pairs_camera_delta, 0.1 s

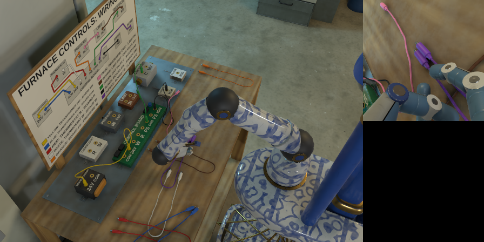R 17 86 1477, 34 -13 93, -28 93 23, 26, tips 0 28 103, 15 9 146, -15 9 147. Base. Camera 2071, 1 -63 -77

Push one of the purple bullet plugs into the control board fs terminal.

position x=-4 y=+2 z=+16 rotation rx=+0.0 ry=+2.9 rz=+3.5 grip=-1 thumb thumb_x=+0 thumb_y=+0 thumb_z=+0 index index_x=+0 index_y=+0 index_z=+0 middle middle_x=+0 middle_y=+0 middle_z=+0
